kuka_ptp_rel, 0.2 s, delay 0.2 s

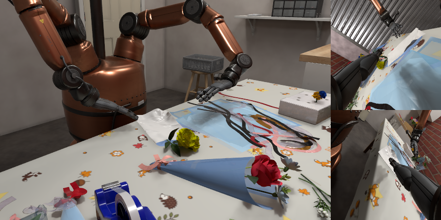R joints 45 38 11 124 -129 -23 27, 355 -236 772, 4 7 -100, 42 91 7, 25, tips 47 87 62, 23 121 81, 4 128 86, -15 122 82. L joints 8 66 -6 70 49 65 -133, 546 71 807, 0 -38 -93, 3 92 -38, 24, tips 46 -87 62, 22 -120 82, 4 -127 89, -15 -121 82. Torso joints 71. Camera 1054 -745 1148, -62 70 -35, 74 67 1

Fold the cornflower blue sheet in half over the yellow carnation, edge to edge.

R: GRIP(24.5)
L: PTP_REL {A1 -5.14, A2 -3.01, A3 -1.24, A4 8.15, A5 -2.58, A6 -7.10, A7 -0.50}
L: GRIP(24.2)
